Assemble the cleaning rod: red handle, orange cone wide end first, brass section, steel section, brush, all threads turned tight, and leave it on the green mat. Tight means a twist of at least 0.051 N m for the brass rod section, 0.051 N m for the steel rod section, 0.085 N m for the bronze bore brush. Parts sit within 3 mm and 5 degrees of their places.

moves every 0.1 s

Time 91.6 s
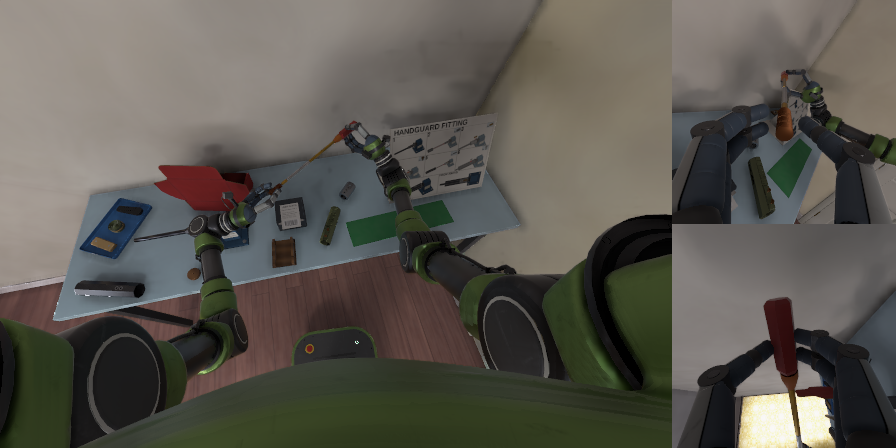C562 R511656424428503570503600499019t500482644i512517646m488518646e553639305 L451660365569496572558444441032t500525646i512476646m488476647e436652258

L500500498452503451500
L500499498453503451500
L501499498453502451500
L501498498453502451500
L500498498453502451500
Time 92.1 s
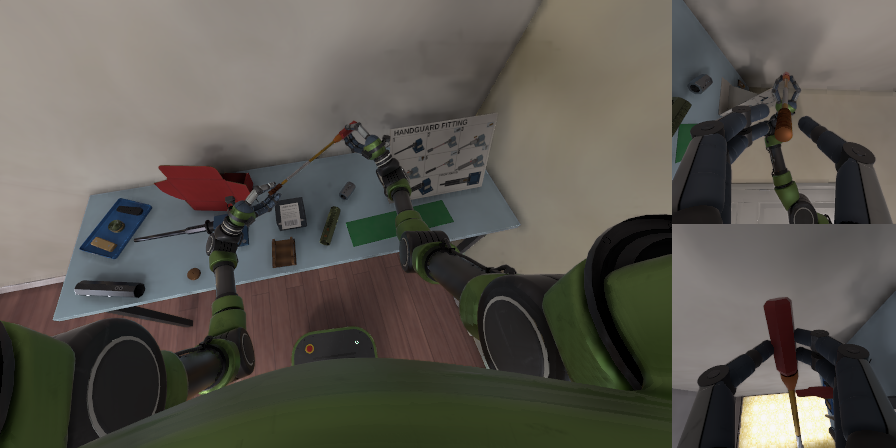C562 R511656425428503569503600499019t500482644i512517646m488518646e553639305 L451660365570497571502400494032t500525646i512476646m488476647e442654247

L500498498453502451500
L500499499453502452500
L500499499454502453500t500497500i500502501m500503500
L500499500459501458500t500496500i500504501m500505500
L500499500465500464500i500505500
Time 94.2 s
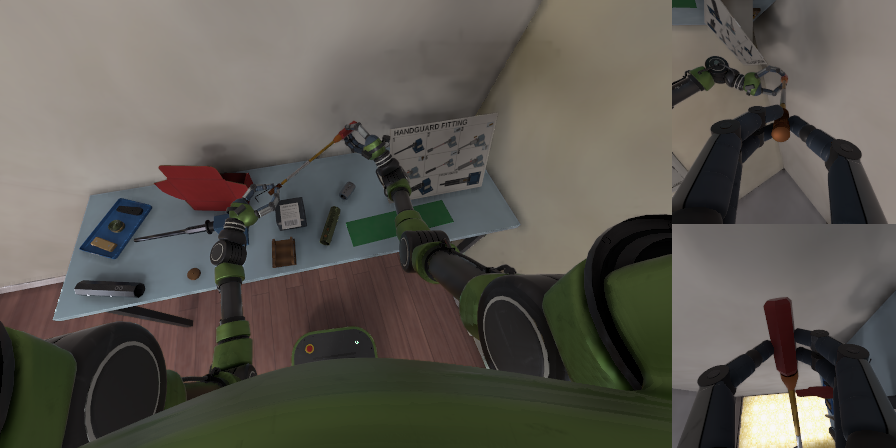C562 R511656425428503569503600499019t500482644i512517646m488518646e553639305 L451660366570496572430476567005t500512645i512491647m488489646e447654231

L500499498i500515493m500516493
hold
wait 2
L500499498504500504500
L501499499512499513500
L502499500523499524500
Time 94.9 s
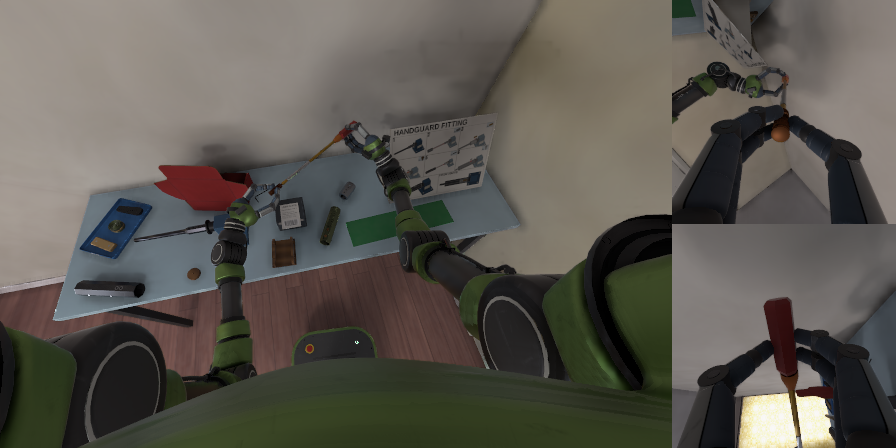C562 R511656425428503570503600499019t500482644i512517646m488518646e553639305 L451660365570497571432465565004t500511645i512491646m488489646e447654231

L502499500535498535500
L501498501543497542500
L500497501548497546500
L500497500549497548500
L501498499549497549500
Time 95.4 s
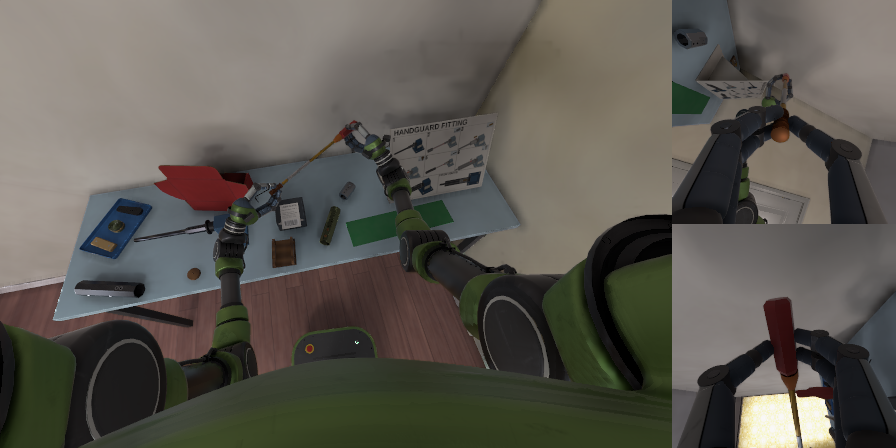C562 R511656425428503570503600499019t500482644i512517646m488518646e553639305 L451660366569497572476405519004t500511645i512491646m488489646e444655242

L501498498549498549500
L502499498548498549500
L502499498548499549500
L502500498548499549500
L502500499548499549500
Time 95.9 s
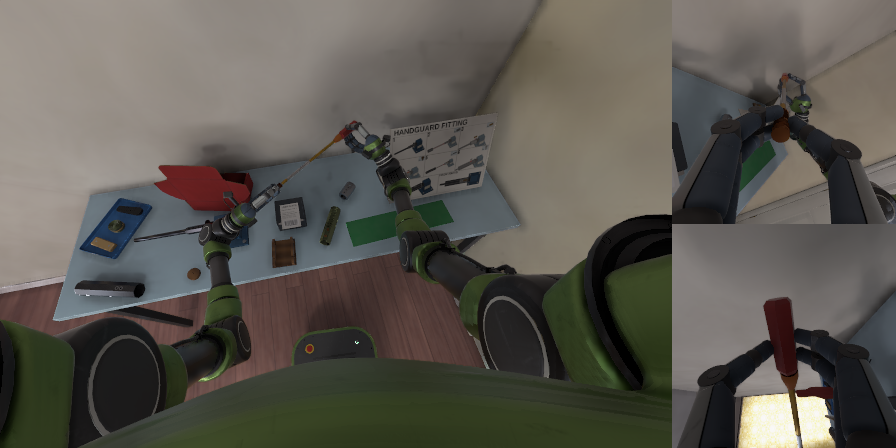C562 R511656425428503570503600499019t500482644i512517646m488518646e553639305 L452660365569496573545424453004t500511645i512491646m488489646e438653255

L502500499548499550500
L502501499547499550500
L501501499547498550500
L501501499547498550500
L501501499548498550500
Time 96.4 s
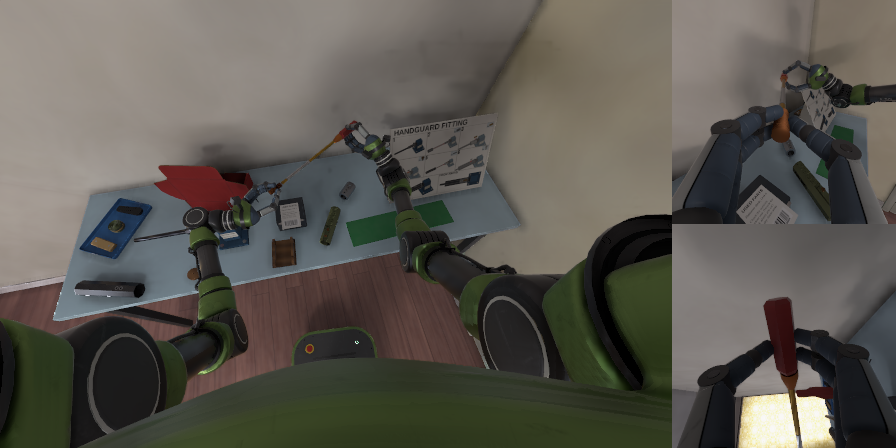C562 R511656425428503570503600499019t500482644i512517646m488518646e553639305 L452660365569495572573506431004t500511645i512491646m488489646e436652258

L501501500548498550500
L501501500547498551500
L501501500547497551500
L500500500547497551500
L500500500548497550500
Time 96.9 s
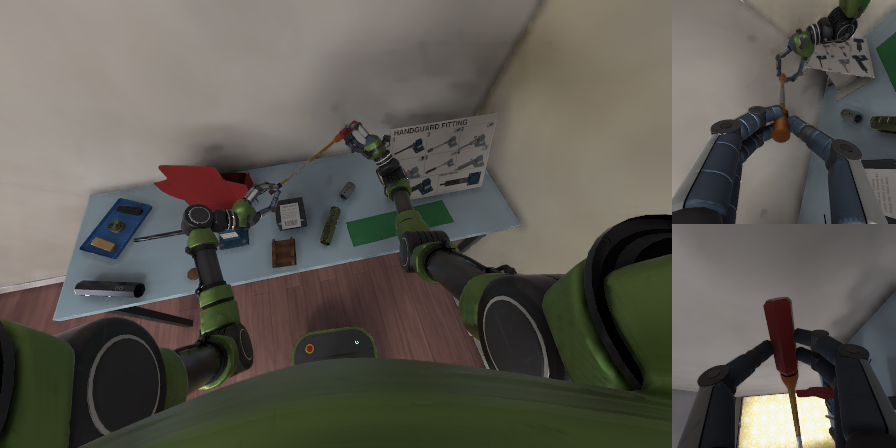C562 R511656425428503570503600499019t500482644i512517646m488518646e553639305 L452661365570495572531592477004t500511645i512491646m488489646e440654250

L499499501548497550500
L500499501548497550500
L500499501548496550500
L500499500548496550500
L500498500547496549500
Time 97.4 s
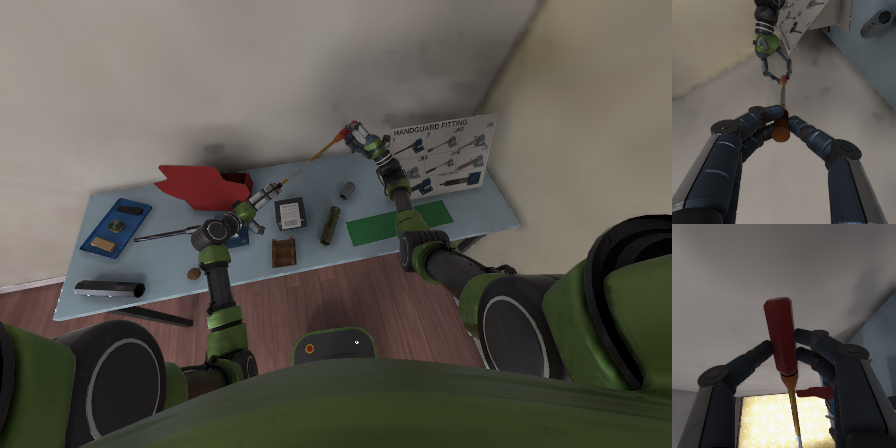C562 R511656425428503570503600499019t500482644i512517646m488518646e553639305 L451661366571495571467586538004t500511645i512491646m488489646e445655238

L500498500545496546500t500488495i500510496m500511496
L500498500540496540500t500497499i500502499m500503499
L499499500529496529500t500501500i500499500m500499500
L499499501508497508500t500502500i500498500m500498500
L500500500487499487500t500503500i500497500m500497500
